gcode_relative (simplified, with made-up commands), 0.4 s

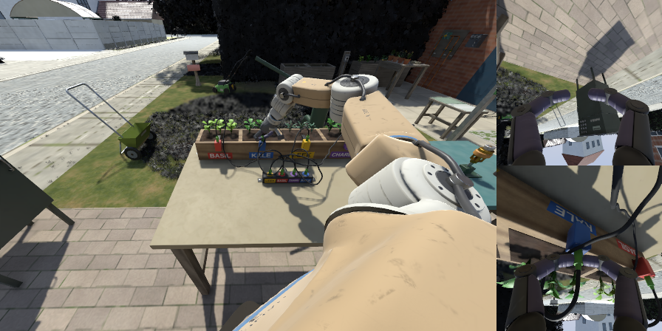R 522 -612 939, 47 -11 -88, 25 97 0, 8, tips 0 -14 130, 0 11 130. L 308 565 991, 57 3 -82, 7 99 8, 25, tips 0 21 130, 0 -20 130. Base. Head -46 40. Camera 80 -61 1363, 53 -55 -64, -72 -70 0

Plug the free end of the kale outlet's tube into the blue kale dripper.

T1 G91 G1 X-0.4 Y-0.4 Z1.6 A0.0 B0.0 C0.0 S0.0
T1 M100 (thumb) 0.0 -7.9 6.7
T1 M100 (index) 0.0 8.9 12.3
T2 G91 G1 X-0.3 Y-0.6 Z0.5 A0.0 B0.0 C0.0 S24.3
